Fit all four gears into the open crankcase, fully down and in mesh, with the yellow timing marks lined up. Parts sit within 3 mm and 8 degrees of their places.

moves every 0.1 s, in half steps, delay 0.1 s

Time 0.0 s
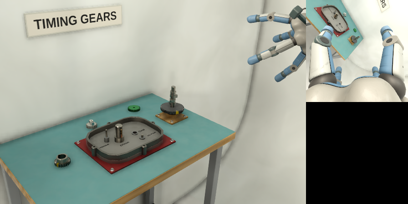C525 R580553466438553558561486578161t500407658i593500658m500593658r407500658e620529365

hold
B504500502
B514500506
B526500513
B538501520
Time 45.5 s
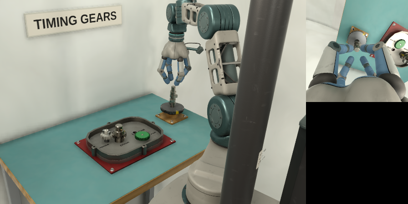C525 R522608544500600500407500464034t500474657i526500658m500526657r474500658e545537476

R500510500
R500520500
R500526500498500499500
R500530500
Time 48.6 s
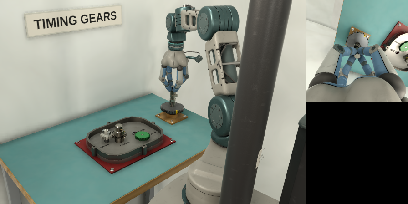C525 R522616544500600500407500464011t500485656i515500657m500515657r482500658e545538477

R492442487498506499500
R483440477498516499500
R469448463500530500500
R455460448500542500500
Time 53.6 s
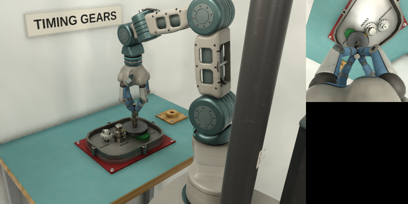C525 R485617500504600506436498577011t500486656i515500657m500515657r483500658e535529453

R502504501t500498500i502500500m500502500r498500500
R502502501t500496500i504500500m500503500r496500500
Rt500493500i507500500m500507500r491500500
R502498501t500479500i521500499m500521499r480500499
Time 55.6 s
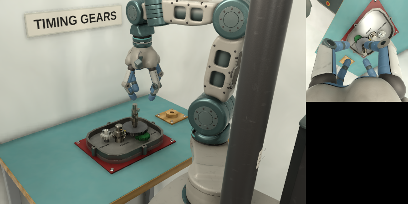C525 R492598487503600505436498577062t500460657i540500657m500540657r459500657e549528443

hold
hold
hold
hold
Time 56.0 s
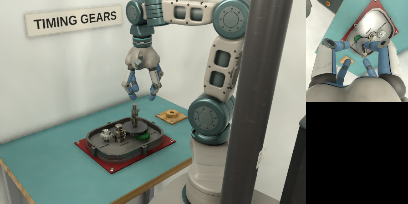C525 R492598487503600505436498577062t500460657i540500657m500540657r459500657e549528443

hold
hold
hold
hold
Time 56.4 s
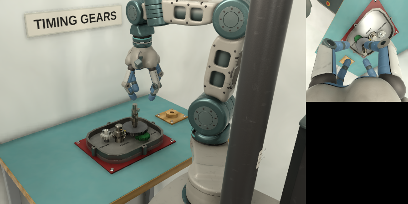C525 R492598487503600505436498577062t500460657i540500657m500540657r459500657e549528443

done
